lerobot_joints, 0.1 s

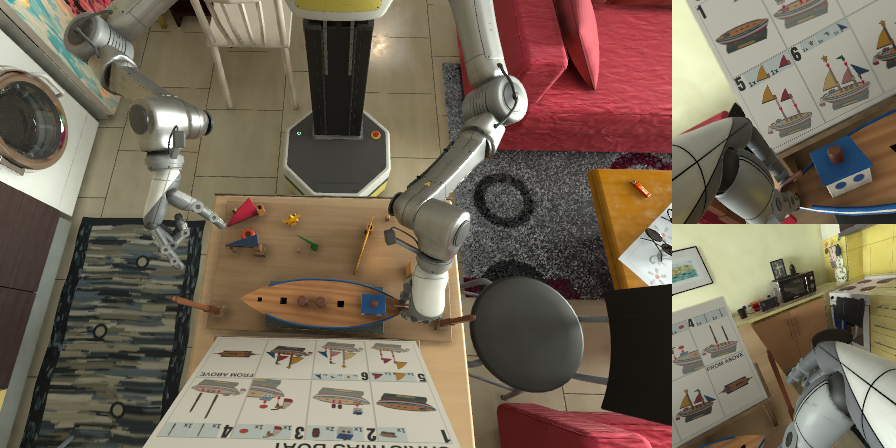R joints 45 60 -44 112 27 -60 122, 749 -255 1124, 49 59 -64, 77 -64 0, 62, tips 10 -2 135, 16 106 136, 7 47 80, -11 43 71. L joints 59 30 -46 71 36 -64 53, 851 158 997, 8 -15 -99, -99 -8 -7, 2, tips 16 -36 134, 18 -59 136, 7 -48 68, -11 -47 60. Torso joints 782. Base. Camera 931 9 1767, -33 0 -94, -2 100 0
{"right_j1.pos": 44.6, "right_j2.pos": 60.2, "right_j3.pos": -43.8, "right_j4.pos": 112.4, "right_j5.pos": 26.6, "right_j6.pos": -59.8, "right_j7.pos": 122.2, "right_grip.pos": 60, "right_thumb_x.pos": 9.9, "right_thumb_y.pos": -1.7, "right_thumb_z.pos": 134.8, "right_index_x.pos": 15.9, "right_index_y.pos": 106.3, "right_index_z.pos": 135.7, "right_middle_x.pos": 6.9, "right_middle_y.pos": 47.2, "right_middle_z.pos": 80.1, "right_ring_x.pos": -10.7, "right_ring_y.pos": 43.2, "right_ring_z.pos": 71.2, "left_j1.pos": 59.4, "left_j2.pos": 30.3, "left_j3.pos": -46.5, "left_j4.pos": 70.9, "left_j5.pos": 35.8, "left_j6.pos": -63.9, "left_j7.pos": 53.2, "left_grip.pos": 2, "left_thumb_x.pos": 16.1, "left_thumb_y.pos": -35.5, "left_thumb_z.pos": 133.6, "left_index_x.pos": 17.7, "left_index_y.pos": -58.5, "left_index_z.pos": 136.4, "left_middle_x.pos": 7.2, "left_middle_y.pos": -48.3, "left_middle_z.pos": 67.9, "left_ring_x.pos": -10.8, "left_ring_y.pos": -46.9, "left_ring_z.pos": 60.2, "t1.pos": 782.2, "forward.pos": 0.0, "left.pos": 0.0, "turn_left.pos": 0.0}

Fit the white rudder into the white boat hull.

{"right_j1.pos": 44.8, "right_j2.pos": 60.0, "right_j3.pos": -43.9, "right_j4.pos": 111.9, "right_j5.pos": 26.9, "right_j6.pos": -59.8, "right_j7.pos": 121.9, "right_grip.pos": 71, "right_thumb_x.pos": 8.8, "right_thumb_y.pos": -10.1, "right_thumb_z.pos": 132.9, "right_index_x.pos": 16.4, "right_index_y.pos": 111.5, "right_index_z.pos": 134.6, "right_middle_x.pos": 6.9, "right_middle_y.pos": 47.5, "right_middle_z.pos": 79.9, "right_ring_x.pos": -10.7, "right_ring_y.pos": 43.7, "right_ring_z.pos": 70.6, "left_j1.pos": 58.8, "left_j2.pos": 29.5, "left_j3.pos": -47.1, "left_j4.pos": 69.5, "left_j5.pos": 34.8, "left_j6.pos": -62.6, "left_j7.pos": 53.5, "left_grip.pos": 0, "left_thumb_x.pos": 21.1, "left_thumb_y.pos": -75.3, "left_thumb_z.pos": 113.8, "left_index_x.pos": 26.6, "left_index_y.pos": -15.5, "left_index_z.pos": 110.0, "left_middle_x.pos": 7.2, "left_middle_y.pos": -48.0, "left_middle_z.pos": 68.1, "left_ring_x.pos": -10.8, "left_ring_y.pos": -46.2, "left_ring_z.pos": 60.6, "t1.pos": 781.4, "forward.pos": 0.0, "left.pos": 0.0, "turn_left.pos": 0.0}
